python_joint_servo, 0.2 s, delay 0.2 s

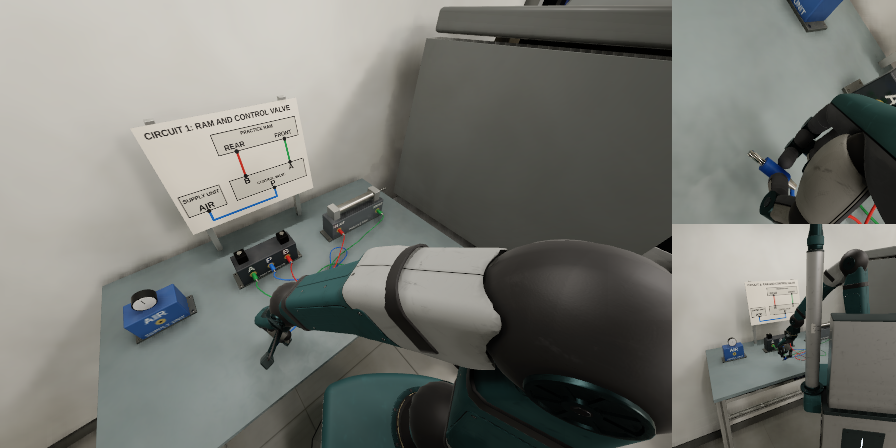R joints -60 1 139 16 1, 231 323 49, -12 -19 -97, 51 83 -22, 2, tips 18 33 107, 18 56 109, 7 44 63. Torso joints 552. Base. Camera 22 175 658, 72 1 -69, 2 -100 0
arm.servo_j([-1.040, 0.013, 2.425, 0.281, 0.020])
arm.gripper.move(0.002)
arm.move_thumb(0.018, 0.033, 0.107)
arm.move_index(0.018, 0.056, 0.109)
arm.move_middle(0.007, 0.044, 0.063)
torso.move(0.552)
base.move(0.000, 0.000, 0.000)

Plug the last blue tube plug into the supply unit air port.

arm.servo_j([-1.054, 0.000, 2.351, 0.381, 0.157])
arm.gripper.move(0.000)
arm.move_thumb(0.019, 0.041, 0.103)
arm.move_index(0.020, 0.049, 0.104)
arm.move_middle(0.007, 0.045, 0.063)
